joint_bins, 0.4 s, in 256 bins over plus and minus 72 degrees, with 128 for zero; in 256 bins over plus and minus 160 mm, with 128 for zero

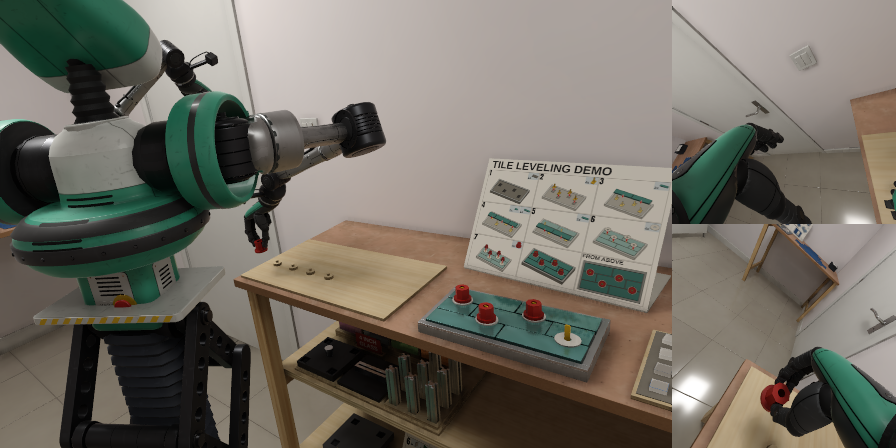R joints 88 46 -110 106 76 -32 9, 452 -59 960, 0 1 -100, 55 84 1, 19, tips 14 30 124, 24 65 126, 7 62 124, -10 42 56, -22 41 51. L joints 85 19 -49 87 47 -107 47, 548 61 1294, 0 0 -100, -100 0 0, 96, tips 15 12 123, 21 -106 124, 4 -106 125, -13 -107 122, -28 -104 102. Torso joints 375. Base. Camera -705 -555 1412, 92 21 -33, 18 -97 -13

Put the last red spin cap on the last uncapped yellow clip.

130 159 125 147 124 125 127 9 129 133 126 127 125 127 127 125 127 127 129 127 128 128 128 128 128 128 128 128 128 128 255 128 128 128 128 128 128 128 128 128 128 128 128 128 128 128 128 128 128 128
